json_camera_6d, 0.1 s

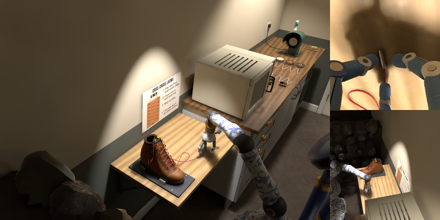R 258 254 1840, -9 86 51, 8 52 -85, 37, tips 0 -19 146, 17 10 147, -35 20 147. Base. Camera 2038, 5 -84 -54
{"arm": {"position": [0.258, 0.254, 1.840], "rotation": [0.992, 0.036, 0.119, 0.084, 0.517, -0.852], "gripper": 0.037, "thumb": [0.000, -0.019, 0.146], "index": [0.017, 0.010, 0.147], "middle": [-0.035, 0.020, 0.147]}, "base": [0.000, 0.000, 0.000]}

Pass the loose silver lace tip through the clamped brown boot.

{"arm": {"position": [0.259, 0.241, 1.831], "rotation": [0.992, 0.036, 0.118, 0.083, 0.517, -0.852], "gripper": 0.037, "thumb": [0.000, -0.019, 0.146], "index": [0.017, 0.010, 0.147], "middle": [-0.036, 0.020, 0.147]}, "base": [0.000, 0.000, 0.000]}
